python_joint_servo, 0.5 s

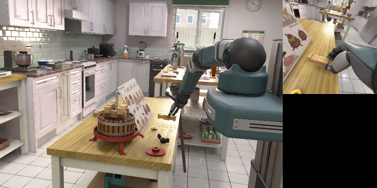R joints 76 89 45 0 44, 278 -752 73, 47 -18 -86, -34 -94 0, 18, tips 14 31 123, 20 64 125, 4 64 125. Torso joints 811. Base. Camera 250 792 531, 13 -97 -21, -99 -15 4
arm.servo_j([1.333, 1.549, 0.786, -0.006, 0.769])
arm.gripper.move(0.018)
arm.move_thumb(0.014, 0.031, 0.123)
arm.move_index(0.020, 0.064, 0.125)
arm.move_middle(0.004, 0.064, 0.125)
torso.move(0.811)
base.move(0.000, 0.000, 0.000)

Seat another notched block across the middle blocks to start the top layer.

arm.servo_j([1.425, 1.228, 1.220, -0.116, 0.769])
arm.gripper.move(0.003)
arm.move_thumb(0.018, 0.057, 0.113)
arm.move_index(0.020, 0.046, 0.118)
arm.move_middle(0.004, 0.055, 0.122)
